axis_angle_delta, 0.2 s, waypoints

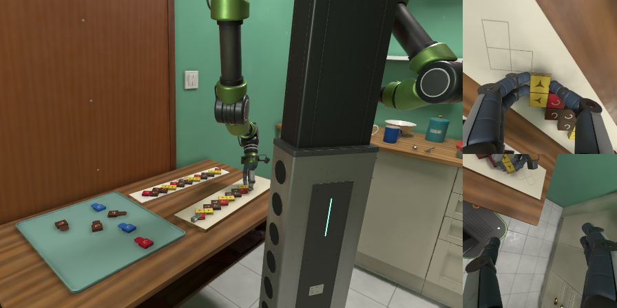R 203 -179 244, 56 0 -83, 72 -49 48, 126, tips 0 -75 146, 12 74 147, -12 74 147. L 348 18 33, 0 0 -100, -99 14 0, 28, tips 0 23 145, 12 -22 146, -12 -22 146. Base. Camera -775 474 570, 90 -30 -31, -30 -95 5

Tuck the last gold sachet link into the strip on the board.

right position: 0.0 0.0 0.0; rotation: 0.17 -0.98 0.13 0.6; index: 0.0 0.0 0.0; middle: 0.0 0.0 0.0
left position: 0.0 0.0 0.0; rotation: -0.62 -0.23 0.75 0.5; gripper: 2.8; thumb: 0.0 0.2 0.0; index: 0.0 -0.1 0.0; middle: 0.0 -0.1 0.0
base: 0.0 0.0 0.0
